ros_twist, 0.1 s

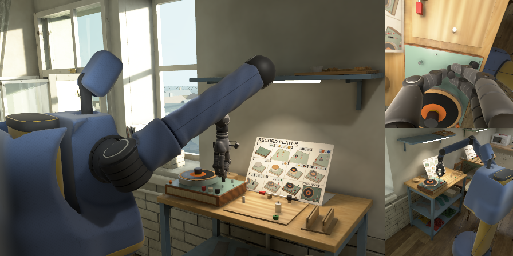R 736 47 138, 0 -1 -100, -94 -34 0, 4, tips 0 -14 177, 15 15 179, -15 11 178. Base. Camera -400 -1168 623, 61 78 -15, 78 -62 -3

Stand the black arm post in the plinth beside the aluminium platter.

twist: {linear: {x: -0.013, y: 0.039, z: -0.023}, angular: {x: 0.00, y: 0.00, z: 0.00}}
gripper: {position: 0.000}
thumb: {thumb_x: 0.000, thumb_y: 0.000, thumb_z: 0.000}
index: {index_x: 0.000, index_y: 0.000, index_z: 0.000}
middle: {middle_x: 0.000, middle_y: 0.000, middle_z: 0.000}
cmd_vel: {linear: {x: 0.000, y: 0.000}, angular: {z: 0.00}}
